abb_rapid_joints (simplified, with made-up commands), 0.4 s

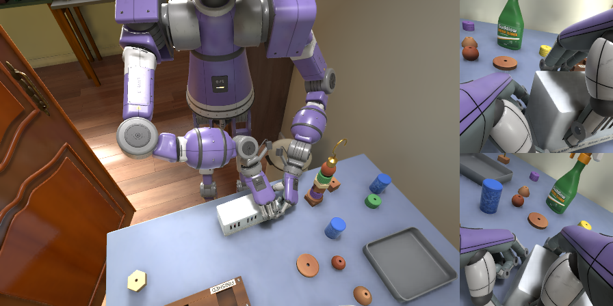R joints 77 9 -110 101 -164 68 -79, 355 128 57, -4 13 -99, 95 30 0, 63, tips 14 7 124, 21 85 125, 4 86 125, -12 86 122. L joints -4 39 -23 107 22 -16 63, 349 144 16, 18 -68 -71, -97 -26 0, 41, tips 17 -8 124, 18 -86 126, 6 -43 71, -10 -40 63. Torso joints 500. Base. Camera 717 -2 747, -65 3 -76, 7 100 -2
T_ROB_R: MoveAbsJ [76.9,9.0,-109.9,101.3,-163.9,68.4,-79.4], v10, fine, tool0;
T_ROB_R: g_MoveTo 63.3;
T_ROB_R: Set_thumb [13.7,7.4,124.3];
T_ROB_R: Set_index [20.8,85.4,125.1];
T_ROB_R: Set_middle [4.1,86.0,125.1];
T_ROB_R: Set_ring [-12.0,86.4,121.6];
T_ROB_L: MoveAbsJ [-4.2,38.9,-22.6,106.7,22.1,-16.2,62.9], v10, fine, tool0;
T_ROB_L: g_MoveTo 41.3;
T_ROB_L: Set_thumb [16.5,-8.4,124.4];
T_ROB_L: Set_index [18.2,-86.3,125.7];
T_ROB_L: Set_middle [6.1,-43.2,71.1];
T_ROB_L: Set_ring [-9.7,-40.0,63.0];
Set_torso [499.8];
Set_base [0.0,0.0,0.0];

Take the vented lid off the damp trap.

T_ROB_R: MoveAbsJ [78.0,9.2,-109.4,102.7,-162.5,69.2,-80.0], v30, fine, tool0;
T_ROB_R: g_MoveTo 48.1;
T_ROB_R: Set_thumb [14.6,56.5,110.3];
T_ROB_R: Set_index [20.7,54.6,119.2];
T_ROB_R: Set_middle [3.9,69.1,122.0];
T_ROB_R: Set_ring [-12.0,79.6,120.7];
T_ROB_L: MoveAbsJ [-3.6,38.9,-23.3,105.7,22.4,-15.4,62.7], v10, fine, tool0;
T_ROB_L: g_MoveTo 26.3;
T_ROB_L: Set_thumb [19.6,-58.3,109.3];
T_ROB_L: Set_index [20.4,-37.8,110.6];
T_ROB_L: Set_middle [6.1,-43.3,67.2];
T_ROB_L: Set_ring [-9.7,-40.0,58.9];
Set_base [-0.2,-0.1,0.0];
